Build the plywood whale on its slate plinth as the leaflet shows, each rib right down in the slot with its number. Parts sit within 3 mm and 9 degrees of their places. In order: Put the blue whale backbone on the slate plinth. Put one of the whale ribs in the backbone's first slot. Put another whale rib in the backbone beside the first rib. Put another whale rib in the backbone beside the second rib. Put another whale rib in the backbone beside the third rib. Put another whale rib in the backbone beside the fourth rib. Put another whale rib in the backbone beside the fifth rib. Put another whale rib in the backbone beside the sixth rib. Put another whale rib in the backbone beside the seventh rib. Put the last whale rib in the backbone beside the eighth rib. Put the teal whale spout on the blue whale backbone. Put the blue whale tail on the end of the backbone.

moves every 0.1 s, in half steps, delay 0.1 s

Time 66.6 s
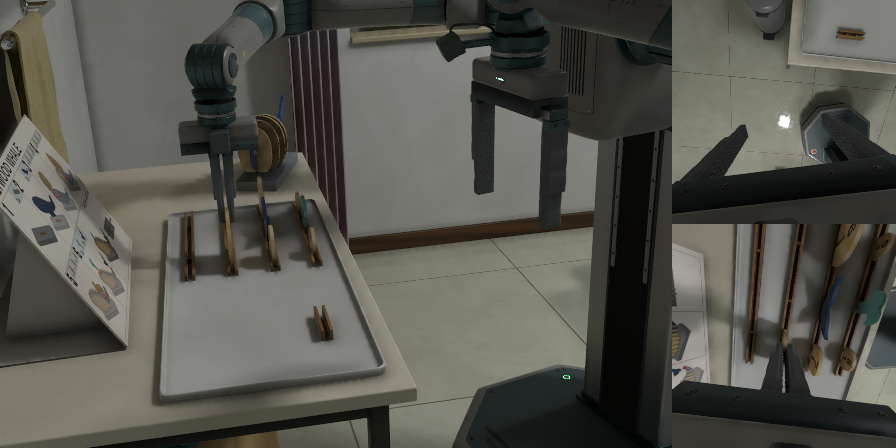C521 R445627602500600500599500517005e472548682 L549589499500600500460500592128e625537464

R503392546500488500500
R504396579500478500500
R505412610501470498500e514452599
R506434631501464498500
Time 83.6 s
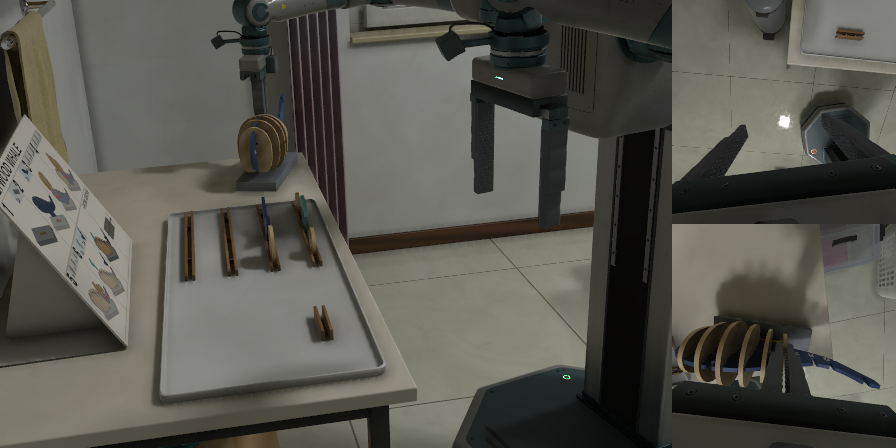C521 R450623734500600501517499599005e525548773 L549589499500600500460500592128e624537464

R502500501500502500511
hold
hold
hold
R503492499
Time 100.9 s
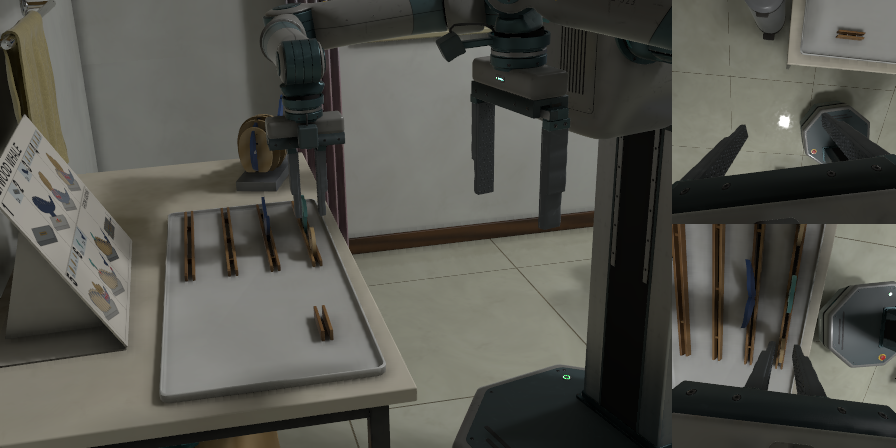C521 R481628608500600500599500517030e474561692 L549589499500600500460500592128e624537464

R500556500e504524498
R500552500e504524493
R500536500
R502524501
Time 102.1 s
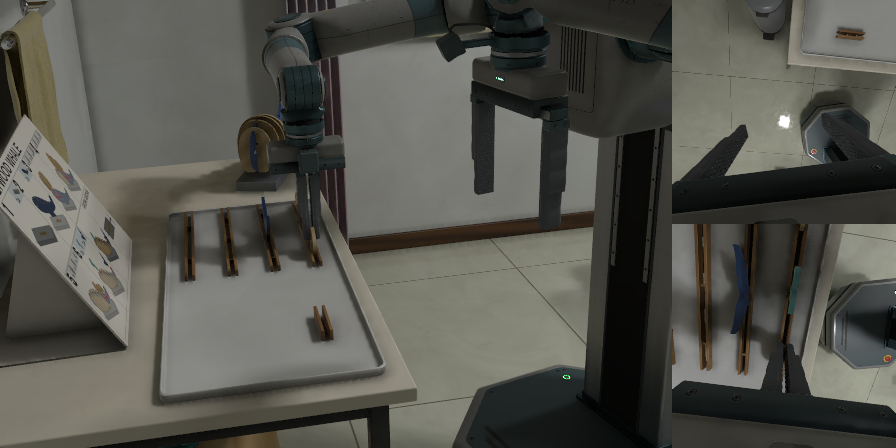C521 R480639607500600500599500516005e474566692 L549589499500600500460500592128e625537464

R501472503
R500444504
R496410519500496500500
R494390538500492500500
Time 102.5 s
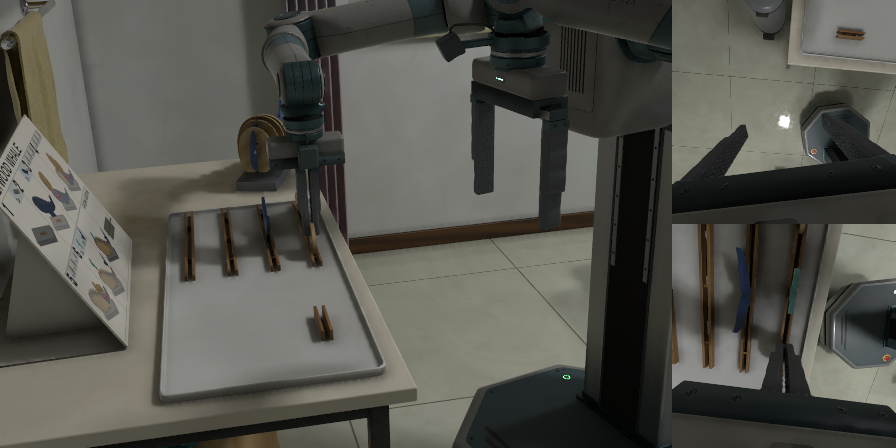C521 R480636607500600500599500516005e474564692 L549589499500600500460500592128e625537464

R489390570500484500500
R484402598500476500500
R478426624501470498500
R475444636501466498500
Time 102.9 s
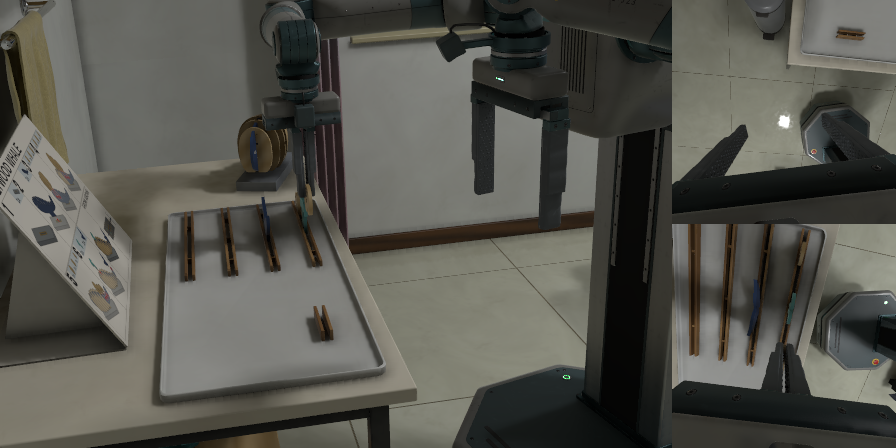C521 R479619616500600499597500523005e474555701 L549589499500600500460500592128e625537464

R473460644503464499500
R474466647502464501500e551474634
R474470647502464501500
R475470648501462498500
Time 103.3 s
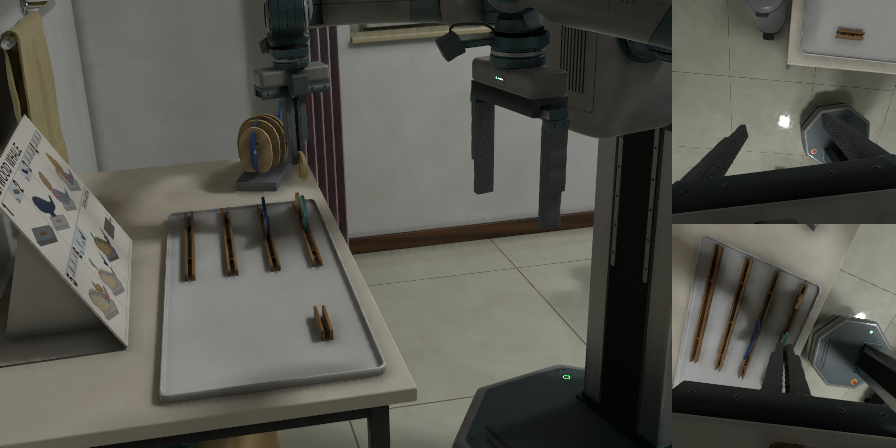C521 R474611640500600500590501543005e483550728 L549589499500600500460500592128e624538464

R474470647501462498500
R473470649501462498500
R473472649502464501500e579486607
R473470649502464501500
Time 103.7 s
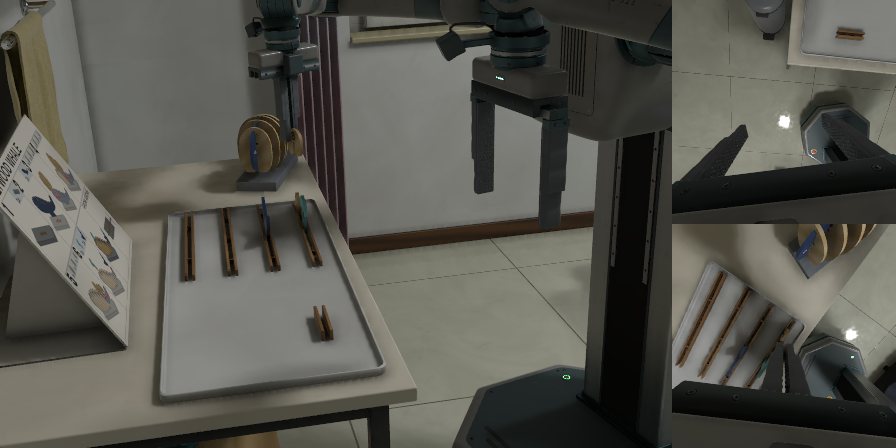C521 R470607660500600499581500559005e492549742 L549589499500600500460500592128e624538464

R474470647502464501500
R474470647500464500500
R474470647500462500500
R474470647502462501500
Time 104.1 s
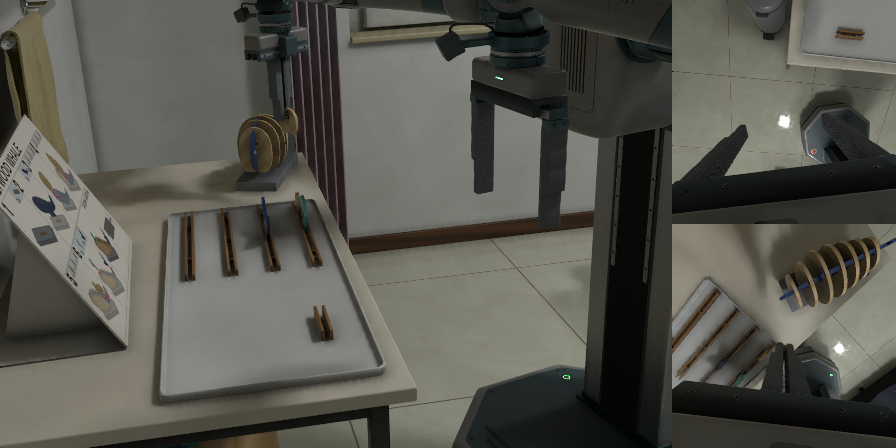C521 R465603683500600500568500574005e505547758 L549589499500600500460500592128e624537464

R474470647502462501500
R474472647502464501500
R474472647502464501500
R473474649502462501500
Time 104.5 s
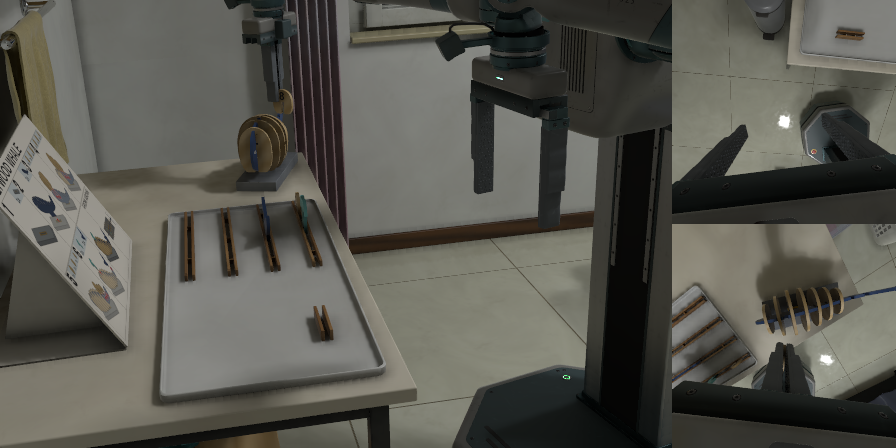C521 R460598706500600499551500586005e517546768 L549589500500600500460500592128e624537464

R473480649502462501500
R474492647502462501500
R475518641502464501500
R479544629502468501500
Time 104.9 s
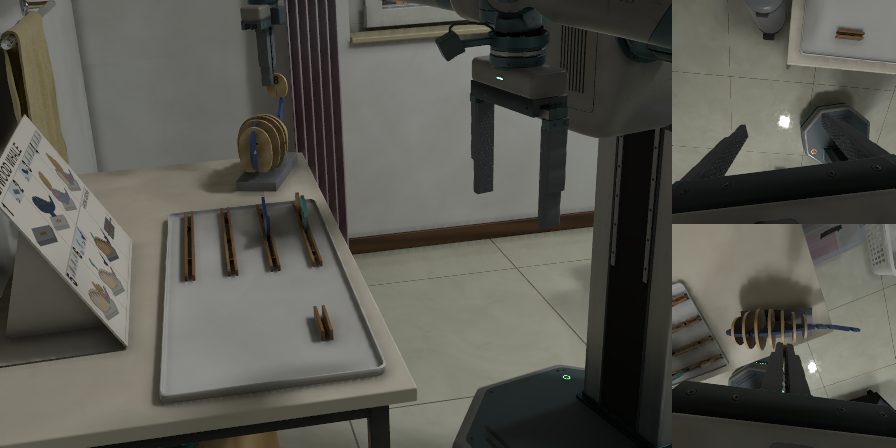C521 R456595730500600499533501594005e526546774 L549589500500600500460500592128e624537464

R484562598502476501500
R491568562502484501500
R496556530
R499538513
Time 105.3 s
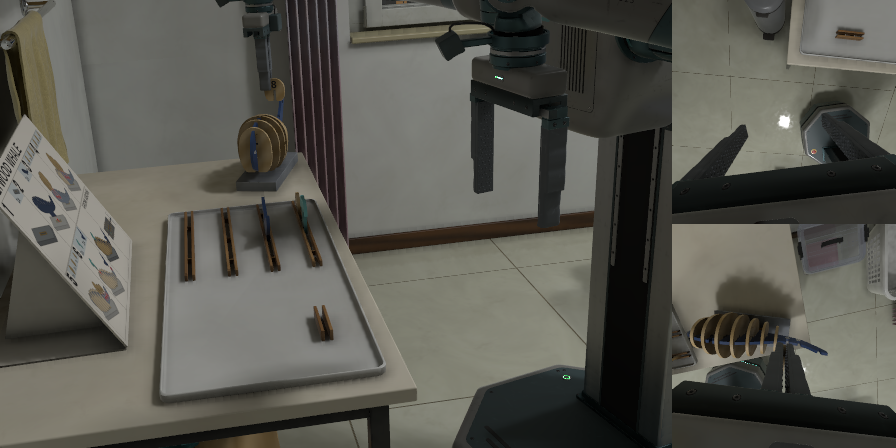C521 R453603747501600499518501598005e531546777 L549589500500600500460500592128e624537464

hold
hold
hold
hold
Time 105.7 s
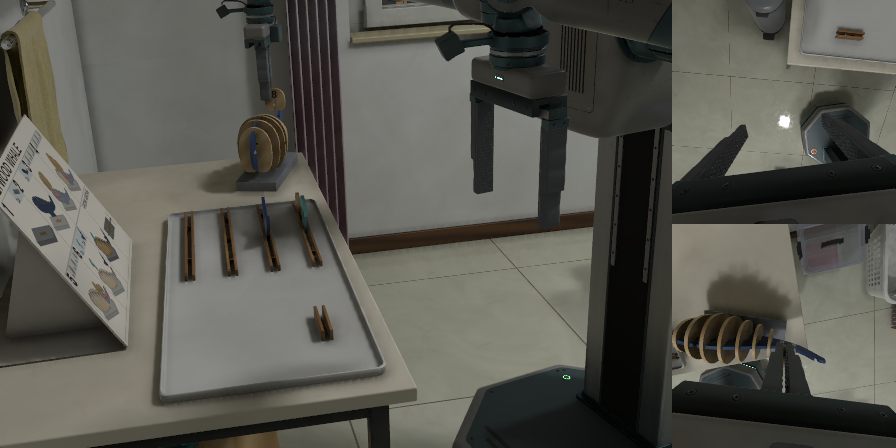C521 R452608749500600500517500599005e532547777 L549589500500600500460500592128e624537464

hold
hold
R502498497
R503496495
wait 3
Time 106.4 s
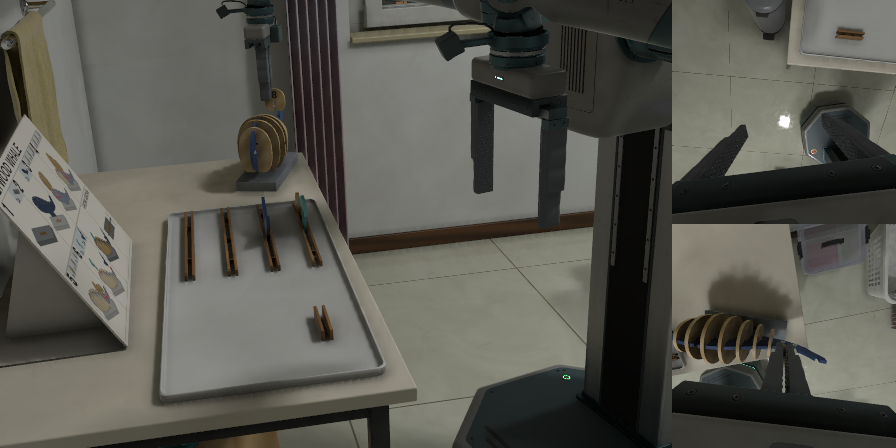C521 R452608748500600500517500599005e532547777 L549589500500600500460500592128e624537464

R500516500
R500534500
R500542500
R502540501
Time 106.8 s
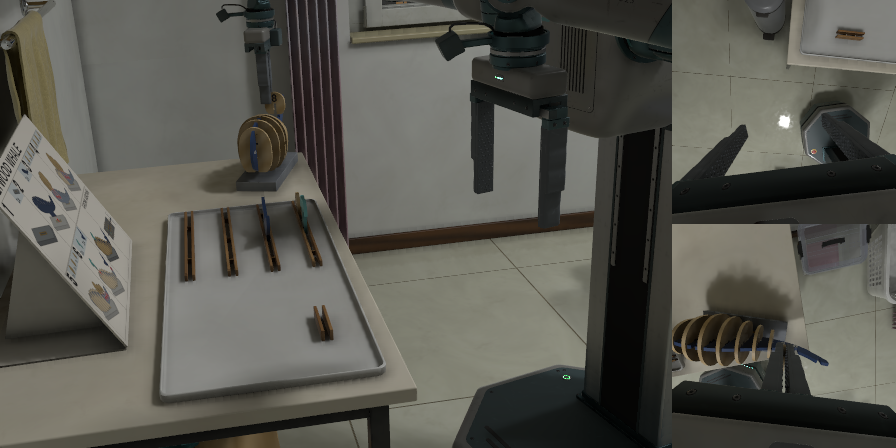C521 R452611748500600500517500599005e532547777 L549589500500600500460500592128e624537464

R502542501501500503500
R502544501
R503546499
R503546499
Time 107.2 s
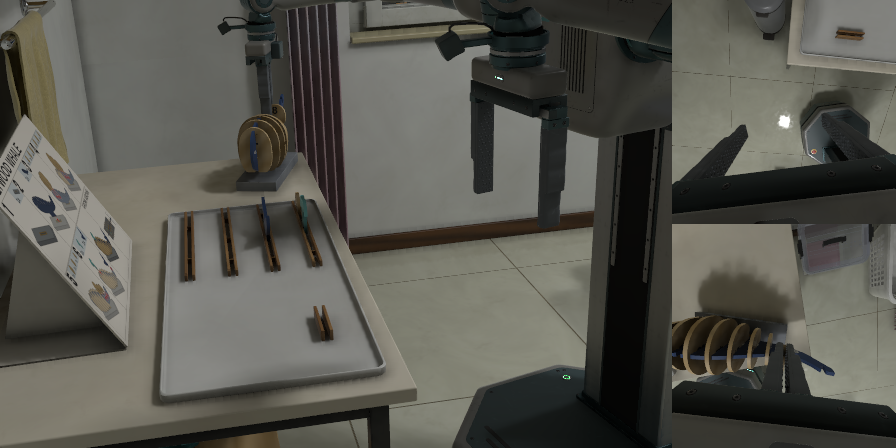C521 R452619748500600500517500599005e532547777 L549589500500600500460500592128e624537464

R503544499
R503540499
R503526499
hold
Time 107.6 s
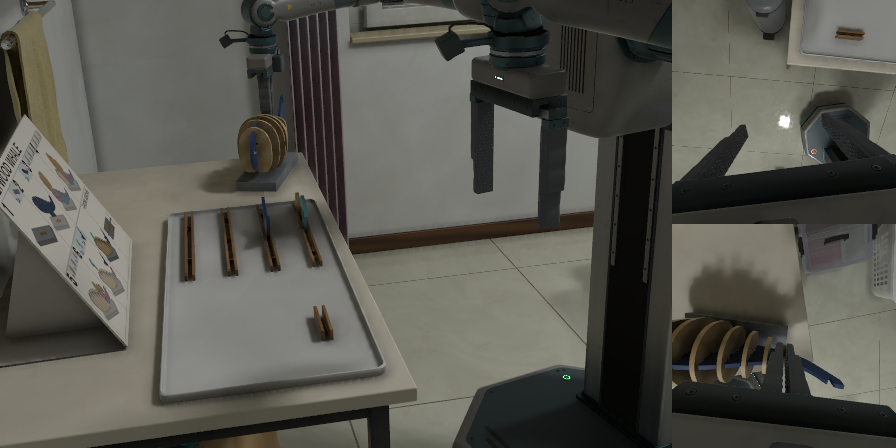C521 R452626748499600500517500599005e532548777 L549589500500600500460500592128e624537464

hold
hold
R502500501500500500511
hold
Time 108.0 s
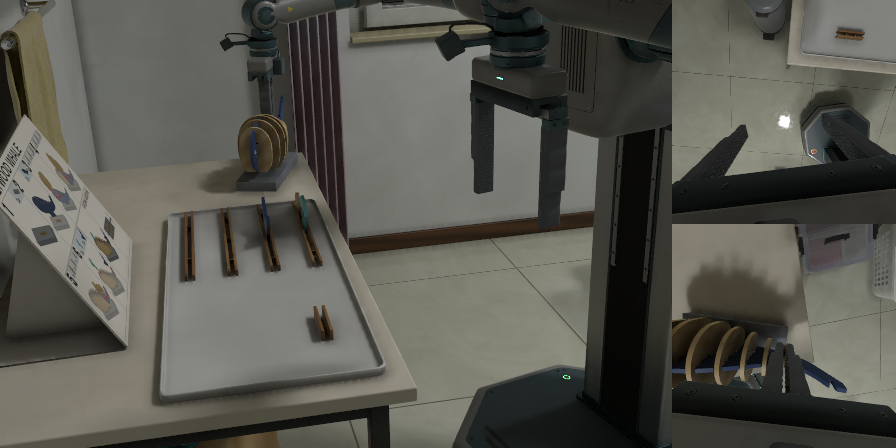C521 R452627748499600500517500599005e532548777 L549589500500600500460500592128e624537464

hold
hold
R503492499
R503470499
R502442497
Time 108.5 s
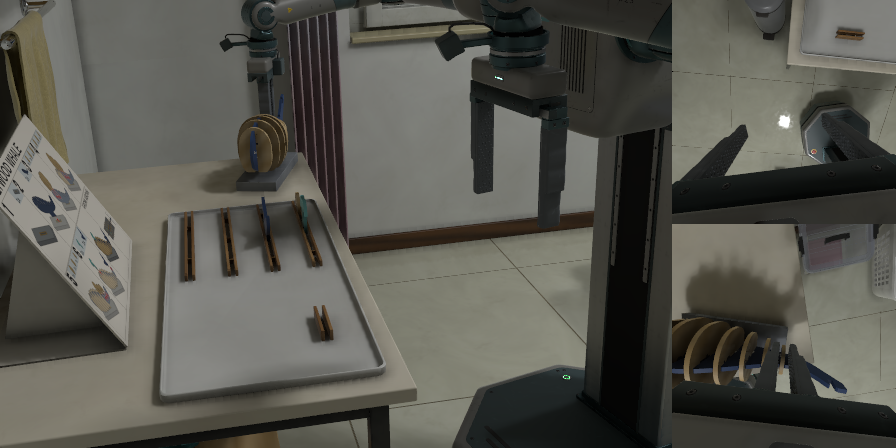C521 R452627748499600500517500599016e532548777 L549589500500600500460500592128e624537464

R505408491500502500500
R507384481500506500500
R513386454500518500500
R519404425500530500500
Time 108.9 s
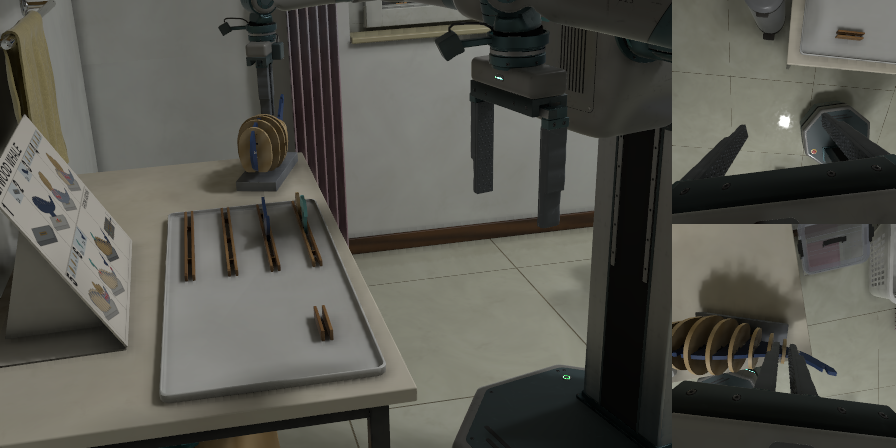C521 R452616747499600500518500598016e533547777 L549589500500600500460500592128e624537464

R525438399500540500500
R529468385500546500514
R530490378501550498500
R529504376498550499500e453500473 Le499500502
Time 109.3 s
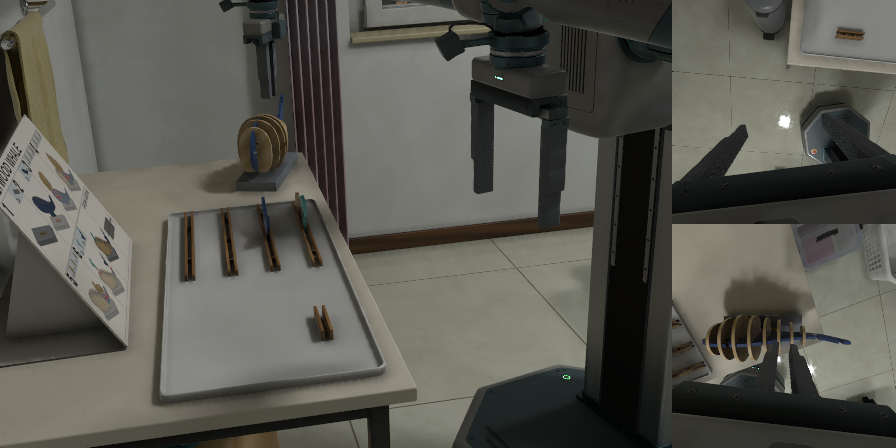C521 R456604731499600501539500592030e528547775 L549589499500600500460500592128e624537464

R531510377498550499500e448500469
R529512376498550499500e446500466
R531514377498550499500e441504463
R532516375498552499500e435504457
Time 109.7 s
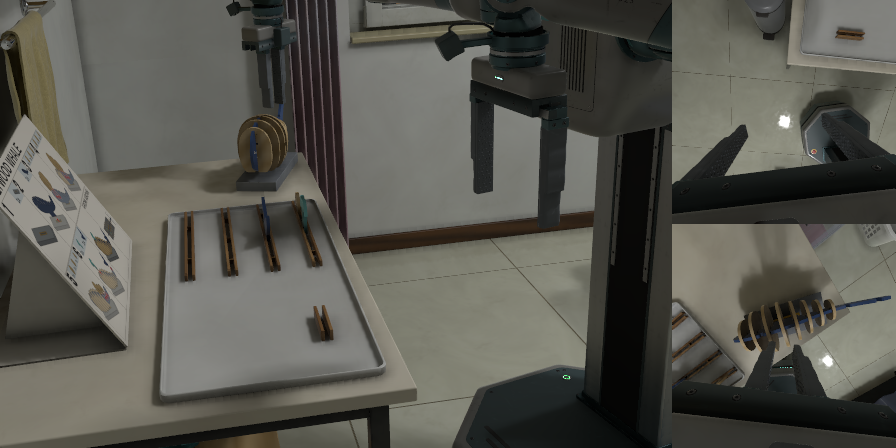C521 R460605714499600501560500580030e522547771 L549589500500600500460500592128e624537464

R532516375498552499500e432506453
R532516375498550499500e430506445
R529516376498550499500e427508438
R531520377498550499500e426506433
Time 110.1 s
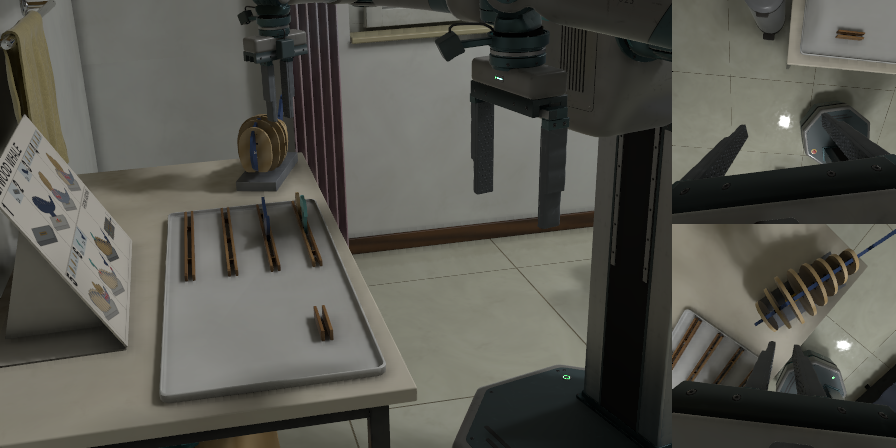C521 R464608695500600501580500560030e512548764 L549589499500600500460500592128e624537464

R529530376498550499500
R530542378499550502500
R529564385499548502500
R525582399499542502500
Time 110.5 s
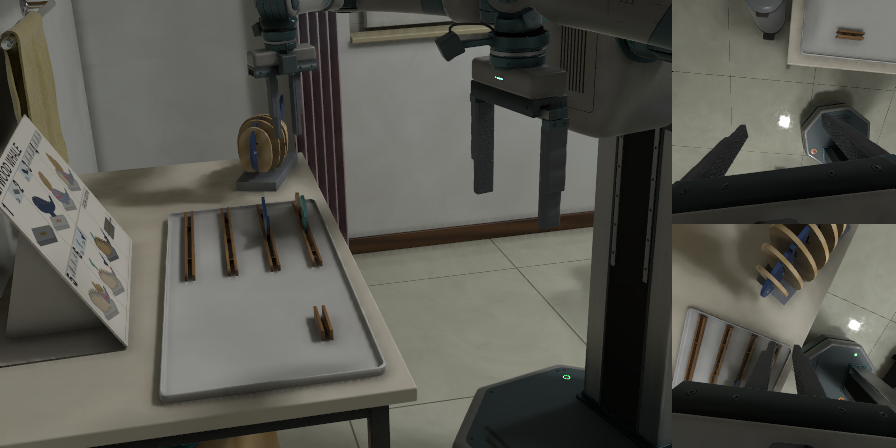C521 R468612675500600501593500537030e500549753 L549589499500600500460500592128e624537464

R520586426498530499500
R513580454498518499500
R509558477497510501500
R504538489
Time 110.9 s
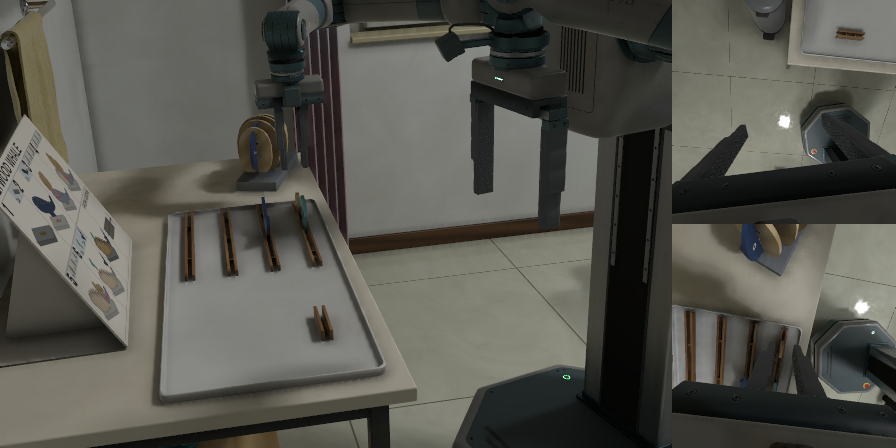C521 R472625662500600501598500518030e493555743 L549589499500600500460500592128e624537464

hold
R503508499
hold
hold
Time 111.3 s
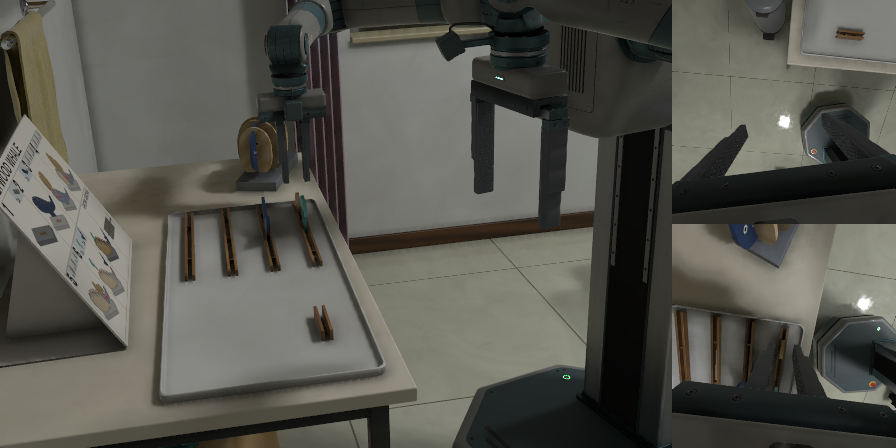C521 R472630660500600500599500516030e492557743 L549589499500600500460500592128e624537464

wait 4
R501500503
hold
hold
hold
